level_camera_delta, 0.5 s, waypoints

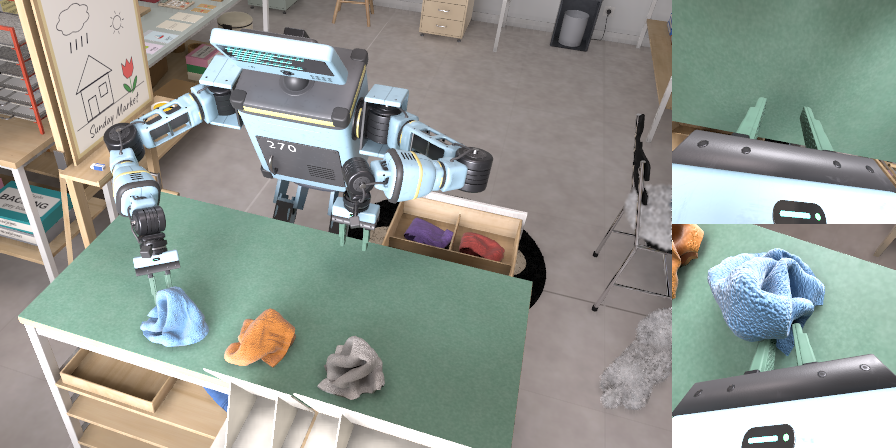R -405 1188 1148, 20 79 -58, -95 0 -33, 24. L 85 1051 1234, 1 100 -1, -95 1 30, 48. Base. Camera 2019, 2 63 78, 100 -4 0

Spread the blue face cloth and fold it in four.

R501506500500500500503 L500500500500500500500 B500500500
